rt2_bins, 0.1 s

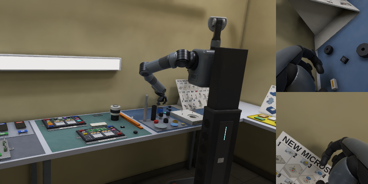R 588 -209 324, -1 0 -100, 98 22 -1, 16, tips 17 24 108, 26 69 109, 6 44 75, -13 40 67. L 596 88 37, 20 4 -98, -43 90 -5, 16, tips 17 -24 107, 26 -69 109, 6 -44 75, -13 -40 67. Base. Camera -1288 1036 588, 91 -35 -21, -34 -94 8

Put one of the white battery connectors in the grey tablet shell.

0 128 128 128 128 128 128 213 128 128 128 128 128 128 128 128 128 128 128 128 128 128 128 128 128 128 214 128 128 128 128 128 128 128 128 128 128 128 128 128 128 128
